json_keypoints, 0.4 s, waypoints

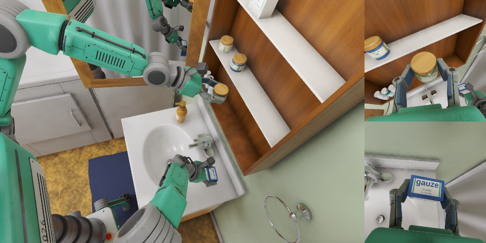R 669 -101 214, 68 -23 -70, -32 -95 0, 58. L 709 61 568, 82 -40 -40, -44 -90 -1, 46. Base. Camera 378 -240 1058, 30 44 -85, 89 -45 8
{"right": {"points": [588.0, -74.3, 298.6, 681.7, -64.7, 214.7, 656.7, -138.3, 214.3]}, "left": {"points": [610.0, 108.8, 616.1, 694.1, 30.9, 567.5, 723.4, 90.6, 568.0]}, "base": [0.0, 0.0, 0.000]}

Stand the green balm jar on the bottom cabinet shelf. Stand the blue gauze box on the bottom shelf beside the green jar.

{"right": {"points": [591.9, -77.9, 460.5, 682.2, -62.3, 375.9, 667.8, -129.0, 375.7]}, "left": {"points": [607.7, 114.5, 460.1, 682.2, 28.9, 411.5, 714.7, 77.0, 411.4]}, "base": [-0.2, -0.2, 0.000]}
